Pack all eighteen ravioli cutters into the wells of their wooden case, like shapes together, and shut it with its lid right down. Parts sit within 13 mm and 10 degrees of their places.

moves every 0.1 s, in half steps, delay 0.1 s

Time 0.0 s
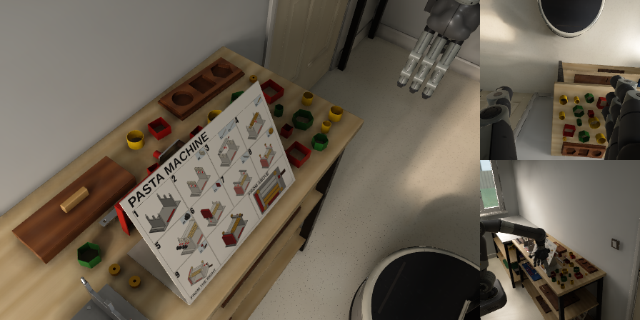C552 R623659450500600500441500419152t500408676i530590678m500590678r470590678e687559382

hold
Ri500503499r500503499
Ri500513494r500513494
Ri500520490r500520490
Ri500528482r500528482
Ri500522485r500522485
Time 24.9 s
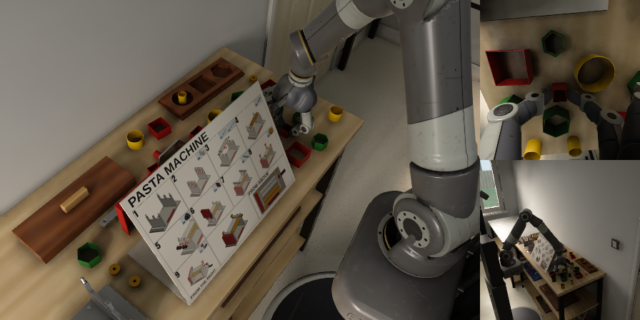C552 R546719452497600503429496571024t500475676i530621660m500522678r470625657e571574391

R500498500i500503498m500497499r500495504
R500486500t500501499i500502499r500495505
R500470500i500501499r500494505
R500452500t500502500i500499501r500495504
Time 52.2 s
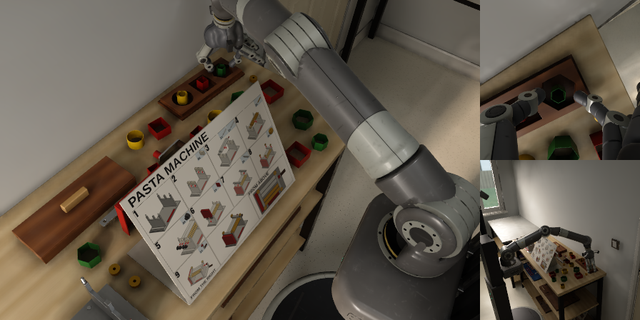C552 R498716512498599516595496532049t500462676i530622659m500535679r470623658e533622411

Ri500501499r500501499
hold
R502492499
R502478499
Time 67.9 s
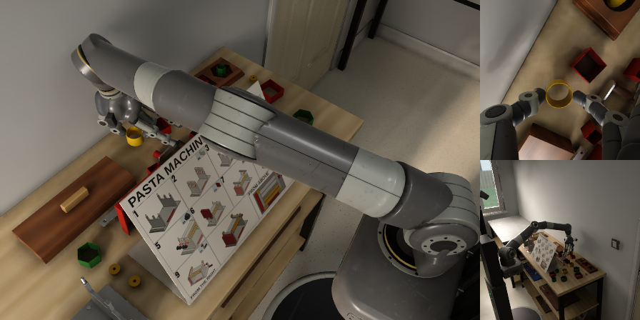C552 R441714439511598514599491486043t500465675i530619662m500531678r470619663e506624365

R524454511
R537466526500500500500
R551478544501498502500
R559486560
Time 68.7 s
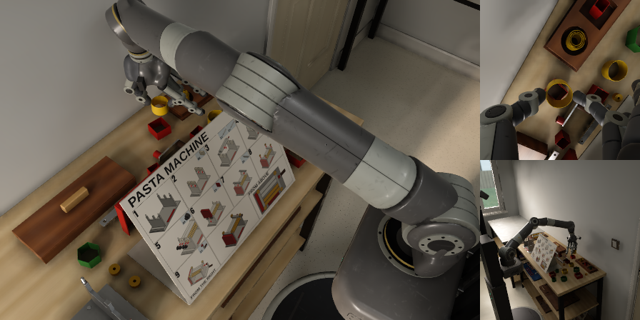C552 R459701457510598515599492487043t500465675i530616664m500531678r470617664e513612372

R544496579
R533504569
R522514555500502500500
R512524535
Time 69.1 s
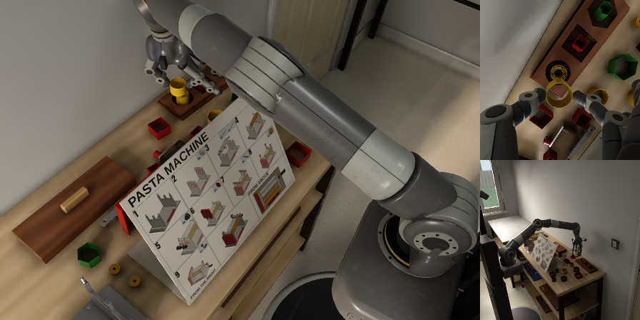C552 R469700474510598514599492487043t500465675i530616664m500531678r470617664e517614384

R504530518503502501500
R501524506
R500510500
R500500500500500500500
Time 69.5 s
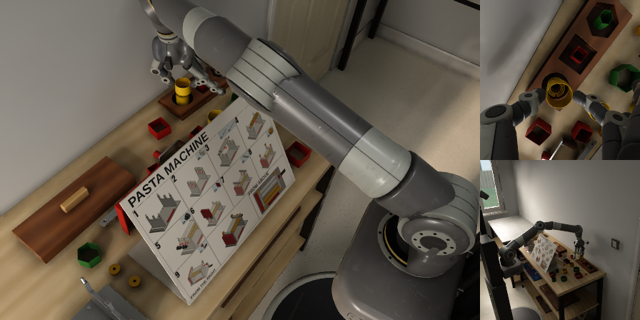C552 R471706479511598515599492486043t500465675i530616664m500531678r470617664e517619388

hold
hold
R497502499
R494502499
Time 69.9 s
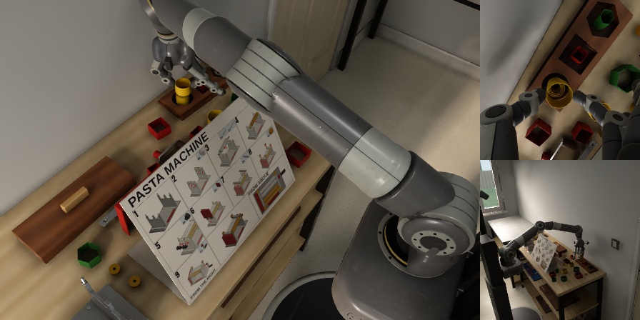C552 R471706479511598515599491486043t500465675i530616664m500531678r470617664e517619388

R494504499
R498506501
R500506500
R500506500
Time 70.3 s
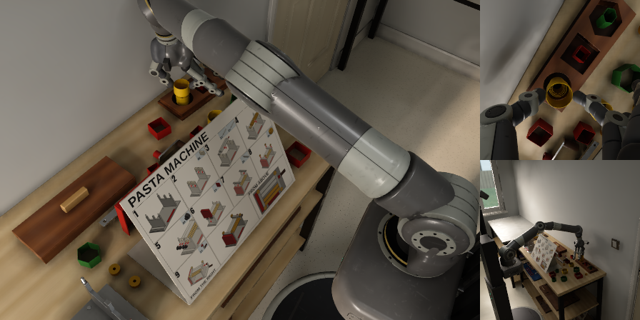C552 R470707479511598515599491486043t500465675i530616664m500531678r470617664e516620388

R500510500
R500514500
R500518500
R500520500
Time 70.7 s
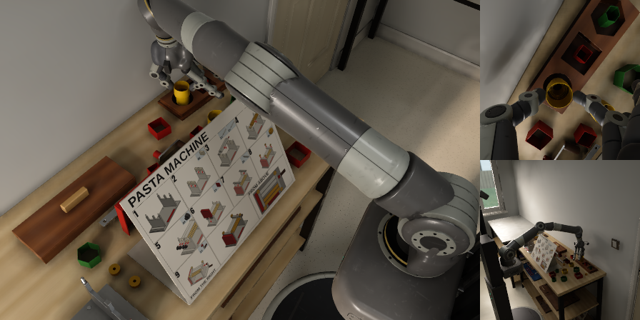C552 R470709479511598515599491486043t500465675i530616664m500531678r470617664e516621388

R500522500
R500522500
R502516499
R502508499
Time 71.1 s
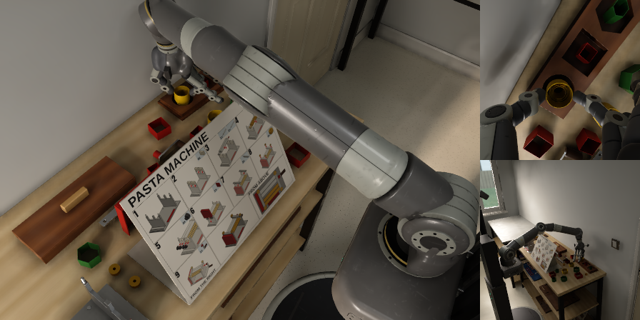C552 R469714479511598515599491486043t500465675i530616664m500531678r470617664e515623389

R500502500
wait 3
Rt500501500m500498500r500501499
R500498500t500499500m500499500r500501500
Rt500498500m500502500
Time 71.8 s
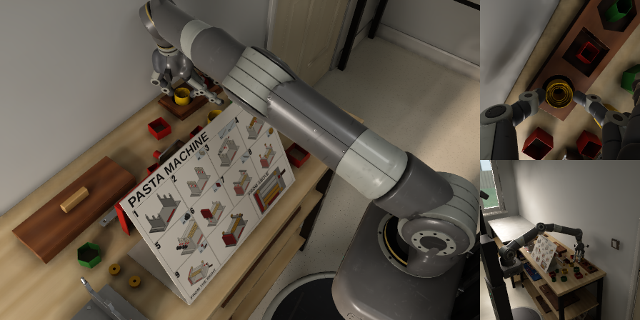C552 R470715479511598515599492486043t500465675i530616664m500531678r470616664e515623389

Rt500497500m500503500r500501499
Rt500496500m500504500
Rt500497500i500502498m500505500r500503498
Ri500505496m500504500r500505496
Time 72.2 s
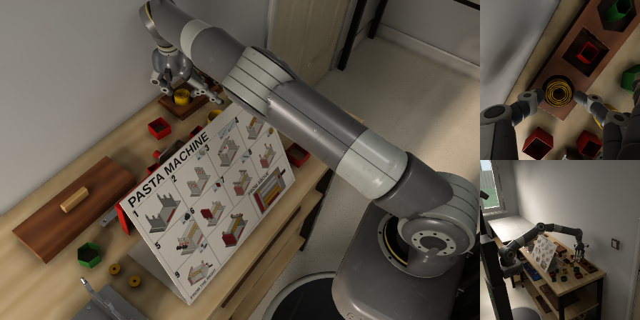C552 R470715479511598515599492486048t500462676i530616664m500534678r470617664e515623389

Ri500507495r500506495
R500492500i500506496r500505496
R500476500i500504497
R501462497500496500500r500502498
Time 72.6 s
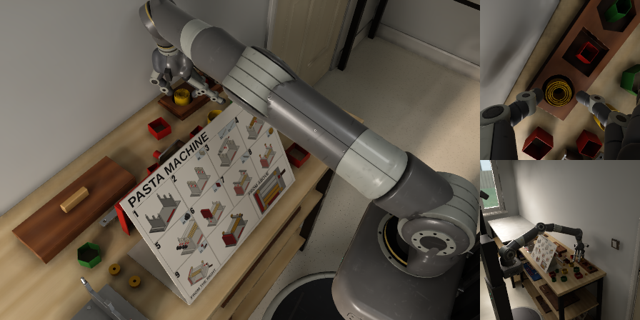C552 R470715479511598515599492486053t500461676i530623659m500537678r470622659e515623389

R501452490500492500500i500501499
R498456482500484500500r500502498
R498472473502476499500r500503497
R497486469503470501500
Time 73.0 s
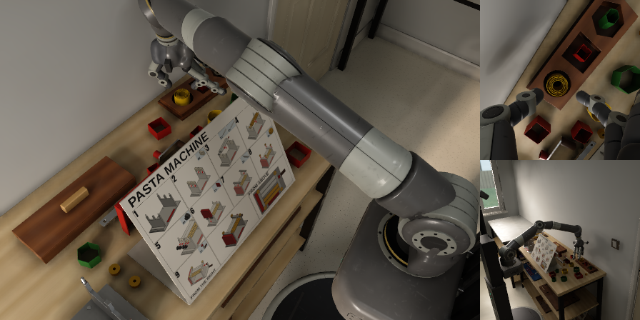C552 R470705477509598516599492493053t500461675i530624658m500538678r470622660e517616386

R498492466503466501500i500502498r500504496
R498496463503466501500
R496498463503466501500
R494498464501464502500
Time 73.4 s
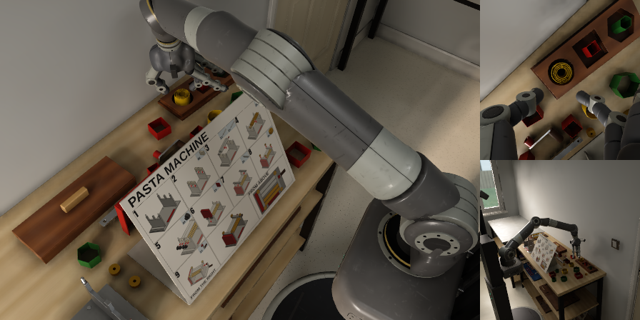C552 R469703469504598520598492518054t500461675i530623659m500538678r470622659e519606378

R495498465501464502500i500503497
R496500467501464502500
R495500465500464500500
R494500464500464500500
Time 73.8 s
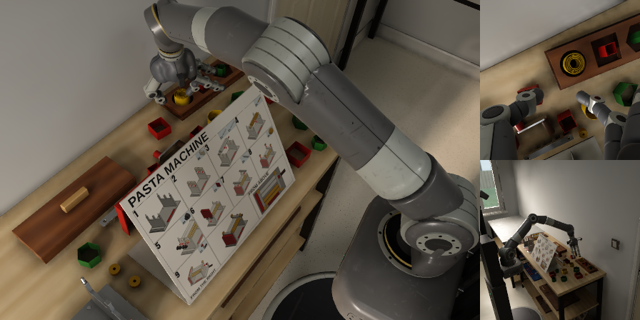C552 R468703462497598521589493545054t500461675i530623659m500538678r470622659e523598373

R495500465501466502500
R496500467501466502500
R495500465501464502500
R495500465501464502500
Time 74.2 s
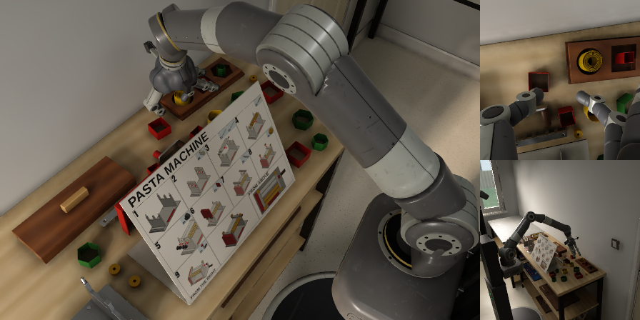C552 R466703454491597520573493567054t500461675i530622659m500538678r470622659e528592371

R496500467499464503500
R496500467498464501500
R494500468498464501500
R493500466499464503500
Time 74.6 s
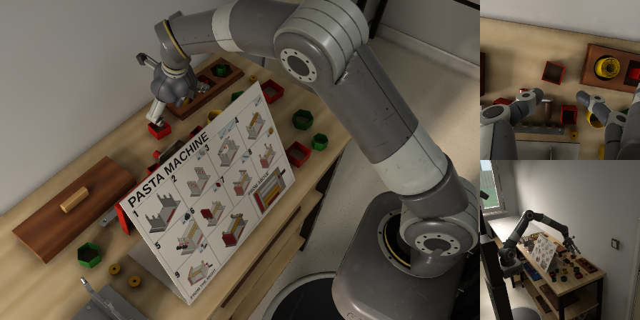C552 R465704446484597517551494586054t500461675i530622659m500538678r470622659e533586371

R496500467499466503500
R494500468499466503500
R494502468499464503500
R493502466498464501500
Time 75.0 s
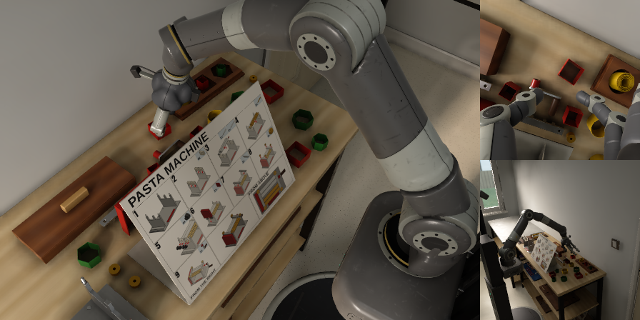C552 R463704439478597512526494596054t500461675i530622659m500538678r470622659e538583373

R494500468498464501500
R494502468499464503500
R493502466499464503500
R493500466498464501500
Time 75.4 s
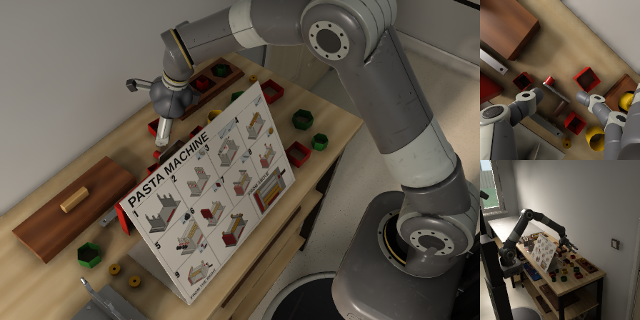C552 R462704432475597506501494600054t500461675i530622659m500538678r470622659e542581375

R494502468498464501500
R494504468497466502500
R493504466497466502500
R492504468497464502500
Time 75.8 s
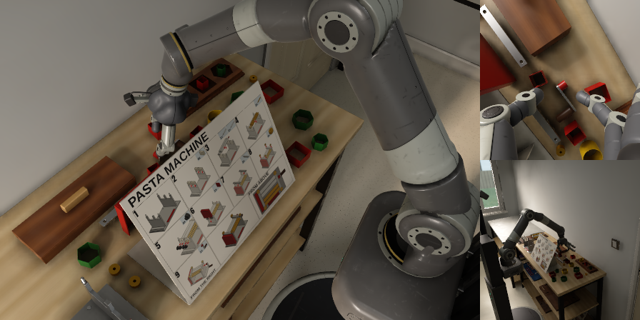C552 R460704424473596497470495595054t500461675i530622659m500538678r470622659e544581378

R492506468498464501500
R494510468498466501500
R494514471497470502500
R495522480497478502500
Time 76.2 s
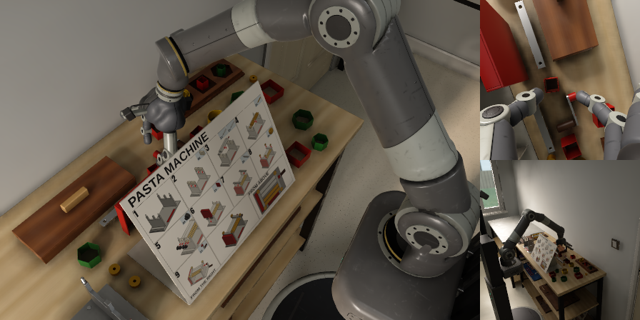C552 R458706416474596488445495583054t500461675i530622659m500538678r470622659e544582381

R497530488498486501500
R497526492
R501512497500498500500
hold
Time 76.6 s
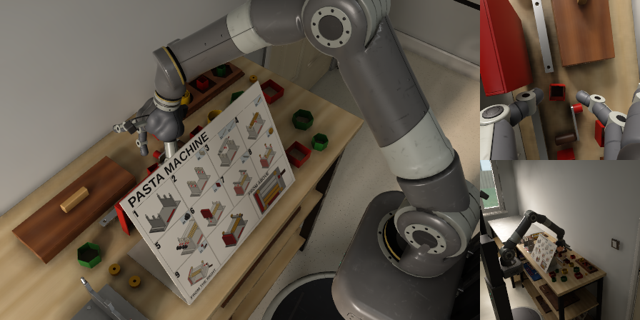C552 R458712413475596484435496576054t500461675i530622659m500538678r470622659e542585384

hold
hold
R503508501499500498500t500504500i500502498m500495500r500503497
R506516501
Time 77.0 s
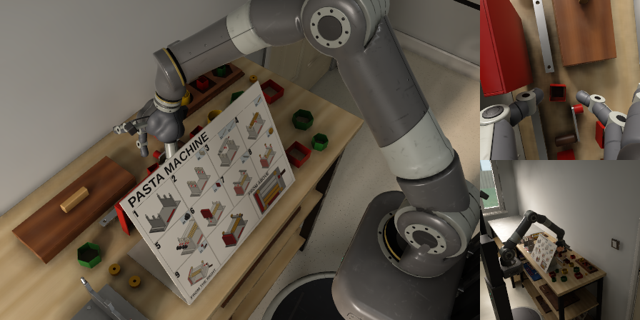C552 R458712412475596484435496576054t500461675i530622659m500538678r470622659e542585385

R503522501t500504500
R502524499t500502500i500502498m500497499r500502498
R502520499t500502500i500503497m500499500r500503497
R500514500i500502498m500497499r500502498
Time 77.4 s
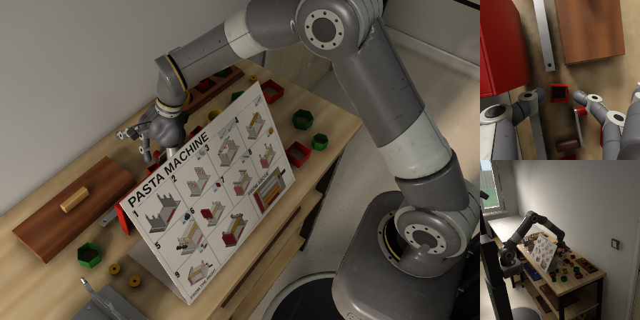C552 R459717413476596483435497576045t500464676i530621660m500532678r470621661e541587386

R500506500t500499500i500504496m500500501r500504496
R500502500t500501500i500505496r500505496
Rm500501500r500503497
Rr500505496
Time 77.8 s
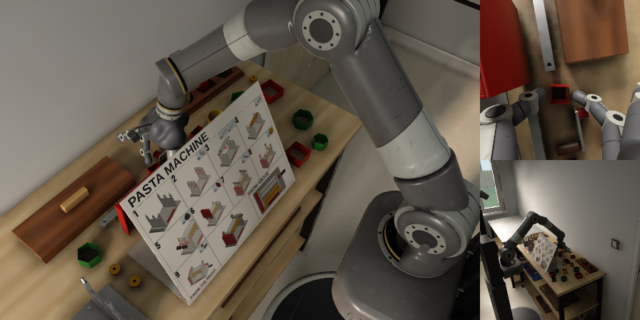C552 R459718413476596483435497576044t500465676i530622659m500532678r470622660e540588387

Rt500503500i500501499m500495499
Rt500511500m500490500
Rt500501500i500498502m500497500r500499501
Rt500502500i500500499m500499500r500500499
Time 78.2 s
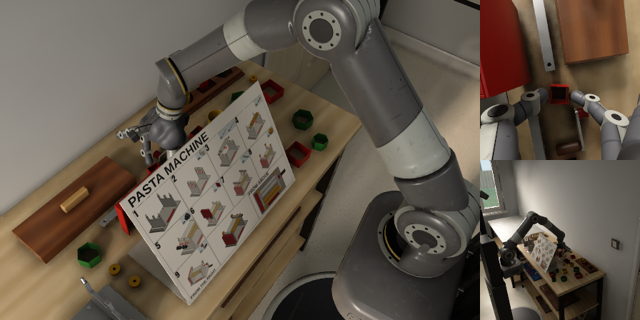C552 R459718413476596483435497576033t500470676i530625657m500527678r470625657e540588387

Rt500504500m500496500r500500499
Rt500504500i500500499m500496500r500501499
Rt500504500m500496500
Rt500499500m500499500
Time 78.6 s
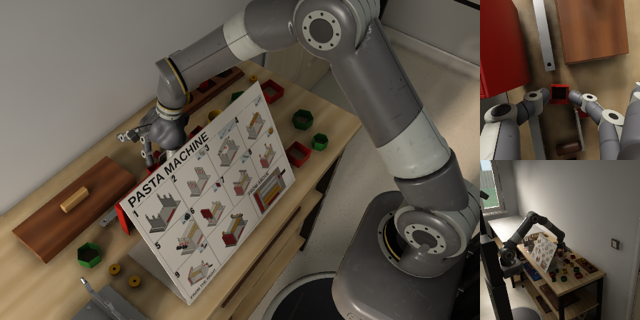C552 R459718413476596483435497576028t500472676i530620661m500524678r470625656e540588387

R500498500t500501500i500503497m500497499r500497503
R500484500i500502498r500494505
R500468500t500502499i500502499r500493506
R501450502i500502498r500494505
R503442505500504500500i500502498r500496503
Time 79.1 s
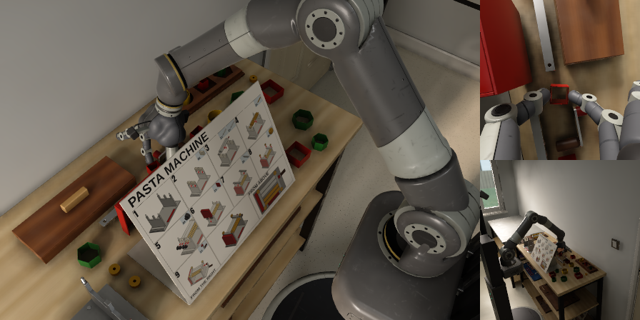C552 R458715413476596483435497576028t500472676i530618663m500524678r470620661e542586386

R508450521500510500500i500499500r500497502
R513464536499518498500t500502500i500496503
R517478553497526499500
R519486564500532500500
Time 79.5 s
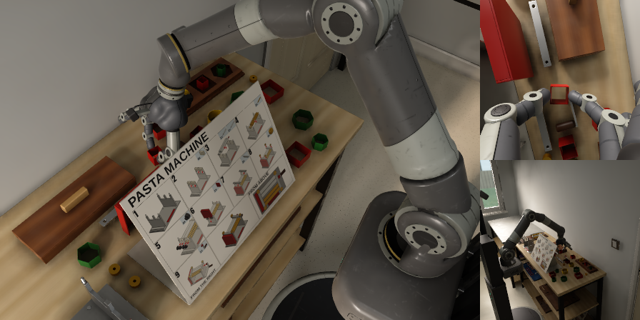C552 R460704417475596485441497581028t500472675i530618662m500524678r470616664e546582383

R522492569500534500500
R523494571500534500500
R524496572500536500500
R524496572501536502500
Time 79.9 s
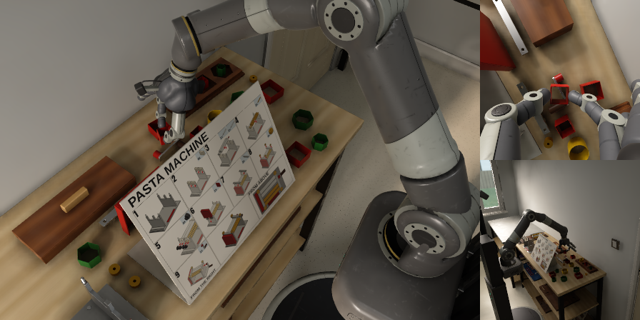C552 R465702432472596492464497593028t500472676i530615664m500524678r470615664e547581385

R523496571503536501500
R522496569502536499500
R522496569500536500500
R523496571501534502500
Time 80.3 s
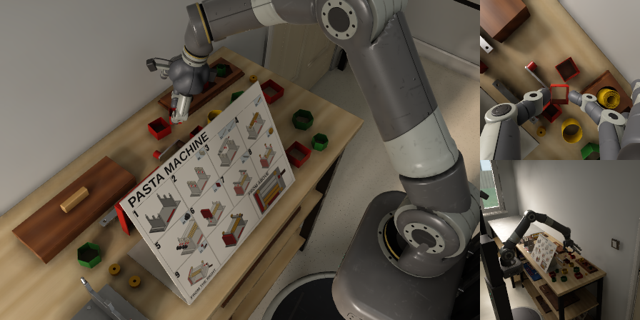C552 R470701448471596500491497600028t500472676i530615664m500524678r470616664e547583387

R523496571503534501500
R523496571502536499500
R522498569500536500500
R523498571500536500500
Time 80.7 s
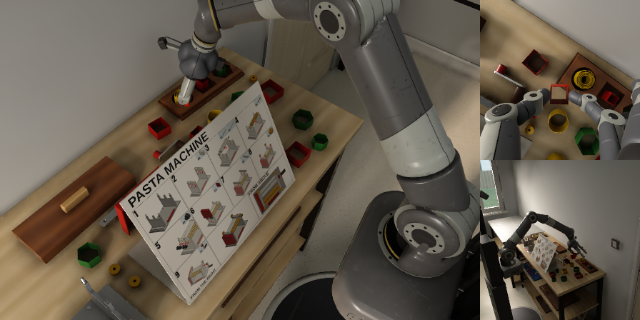C552 R475700464472596508519497598028t500472676i530615664m500524678r470616664e546585389

R523498571502536499500
R520498570503536501500
R520500570503534501500
R522502569500532500500
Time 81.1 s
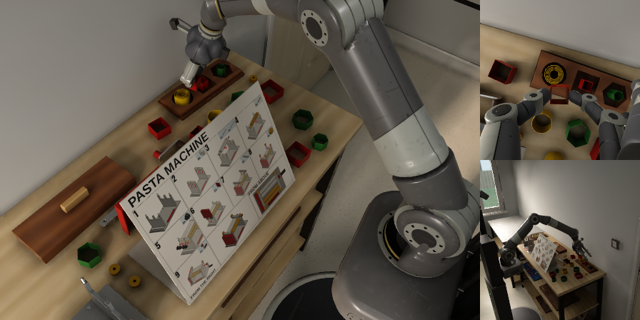C552 R480700480475596516545497589028t500472676i530615664m500524678r470616664e542590393

R519510557500530500500
R514518545503524501500
R508526528503514501500
R505530516502508499500
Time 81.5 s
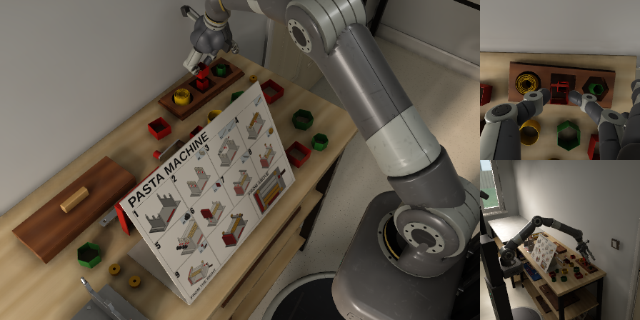C552 R484702493479596521564497577028t500472676i530615664m500524678r470616664e539597397

R501520506
hold
hold
hold
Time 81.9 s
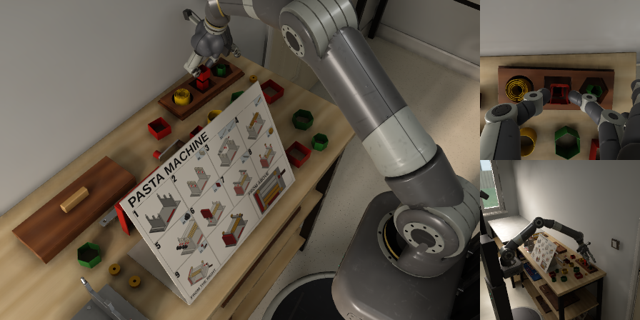C552 R485706496481596522567496574028t500472676i530615664m500524678r470616664e537600399

R499504498
R501508497
R501510497
R500512500
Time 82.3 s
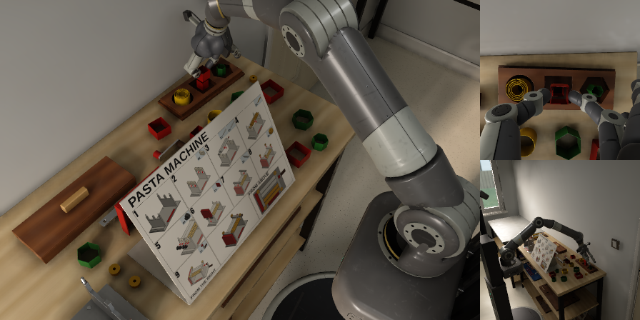C552 R485707495481596522567496574028t500472676i530615664m500524678r470616664e537600399

R500514500
R500516500498500501500
R500518500
R500520500
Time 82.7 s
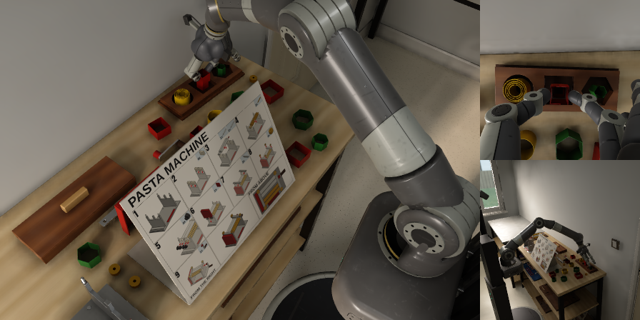C552 R485710495480596522567497574028t500472676i530615664m500524678r470616664e537601400

R500522500
R500522500500498500500
R500516500
R500508500
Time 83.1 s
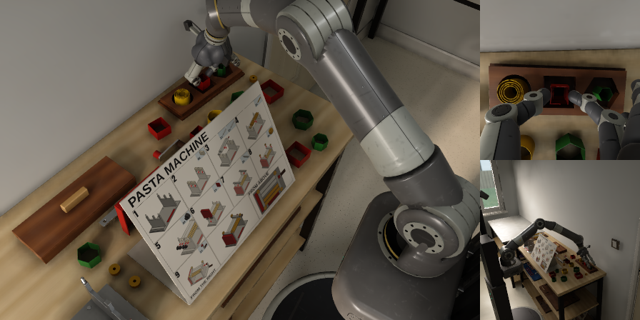C552 R485715495480596521566497575028t500472676i530615664m500524678r470616664e536603401

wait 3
Rt500501500m500499500
Rt500499500m500499500
Rt500498500m500502500
Rt500497500m500503500
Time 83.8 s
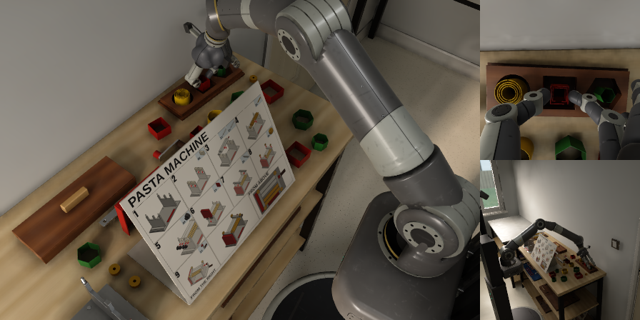C552 R484716495480596521566497575028t500472676i530615664m500524678r470616664e536604402

Rt500496500m500505500
Rt500492500i500503498m500509500r500503498
Rt500492500i500506495m500509500r500506496
Ri500507494r500507495
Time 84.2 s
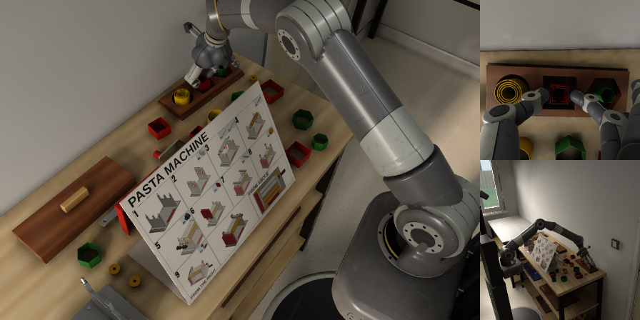C552 R485716495480596521566497575037t500468676i530616664m500529678r470616664e536604402

Ri500506495r500505496
Rr500503497
R500492500i500502498m500501500
R500478500i500501499
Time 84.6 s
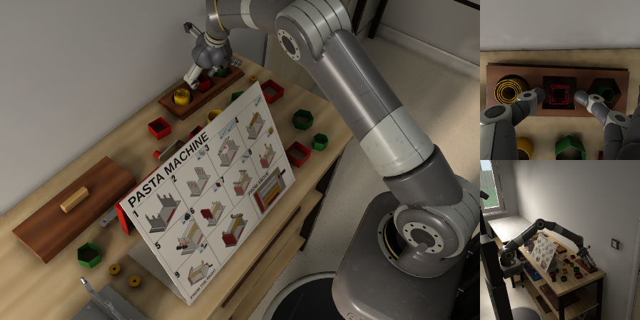C552 R485716495480596521566497575050t500462676i530624658m500535678r470623658e536604402

R501462497500502500500r500504496
R500450493499506498500
R499454484498510497500
R499470475498518497500
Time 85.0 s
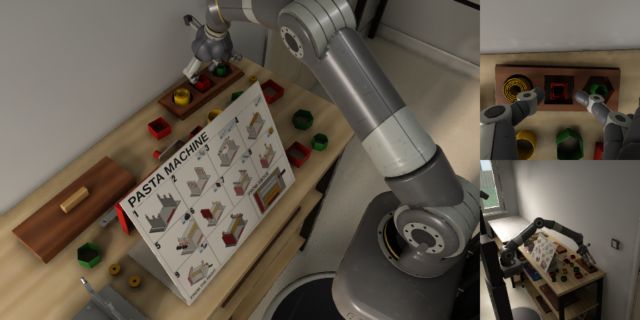C552 R485708494481596521568497573050t500462676i530625657m500536678r470621660e537600399

R498486466495524496500
R498492459494528494500
R498496454493532493500
R498500452492534495500
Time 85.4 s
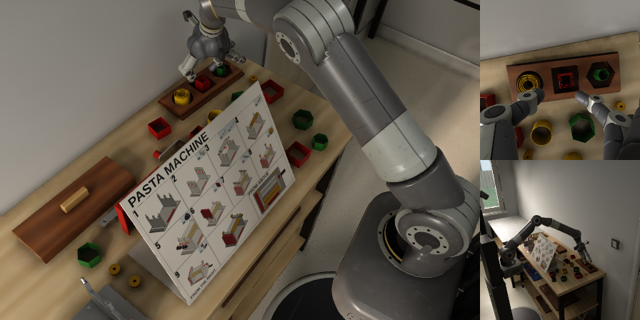C552 R485704489486597521578497563050t500462676i530625657m500536678r470622660e533597391

R499502453492534495500
R500500455492534495500
R499502453492532495500
R498502452493532497500
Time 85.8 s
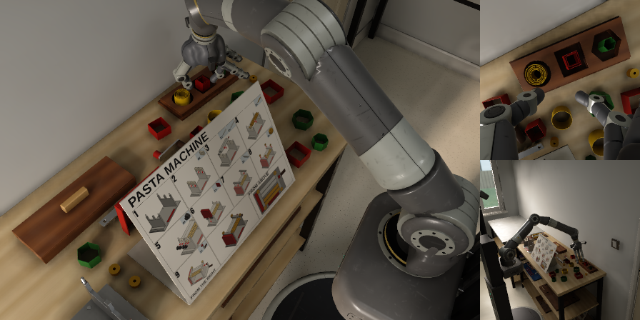C552 R484703477495598518593497537050t500462676i530625657m500536678r470622660e529597383

R499502453493534497500
R499500453492534498500
R498502454492532498500
R499502453492532498500
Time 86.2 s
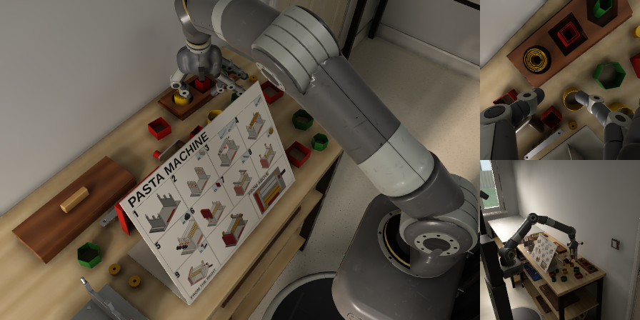C552 R484704466501599514599497512051t500462676i530625657m500536678r470622660e525596376

R500502455492532498500
R499502453491534501500
R500504455491534501500
R500506455491532501500
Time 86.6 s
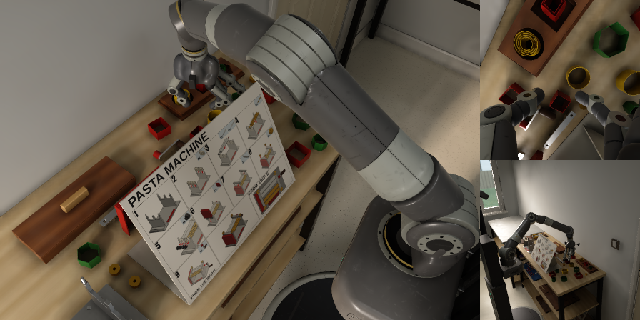C552 R484704456504600507599497486051t500462676i530625657m500536678r470622660e523596370

R499512461491528501500
R500518467494524501500
R500526477496516500500
R500530486496508500500
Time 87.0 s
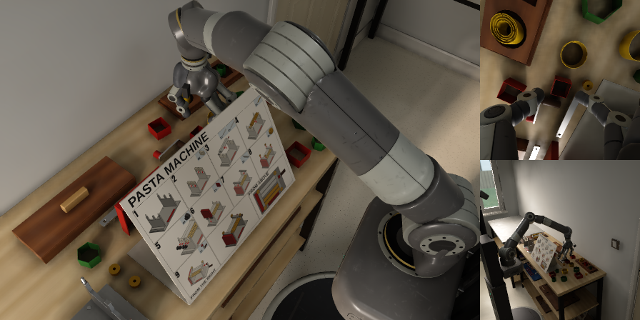C552 R484707447503600501593497465050t500462676i530625657m500536678r470622660e522596366

R500524496498504501500
R500512500
hold
hold
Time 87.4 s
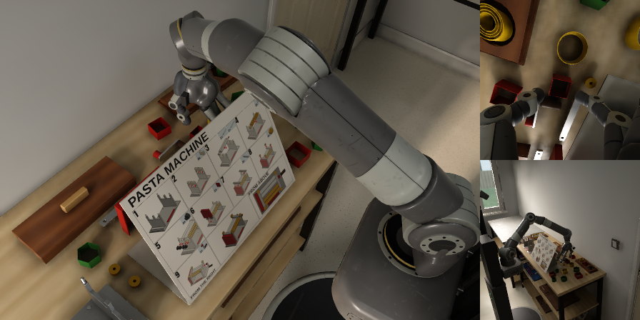C552 R484712445503600499592497460050t500462676i530625657m500536678r470622660e521598366

hold
R502508499499496498500
R502516499499494498500
R501522502500496500500
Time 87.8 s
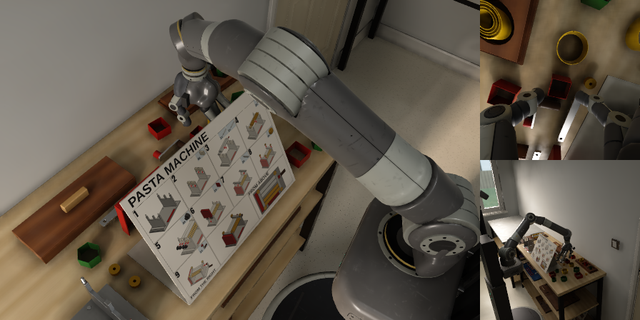C552 R484713444504600499593496462051t500462676i530625657m500536678r470622660e521598366

R501522502
R502520499
R500514500
R500506500
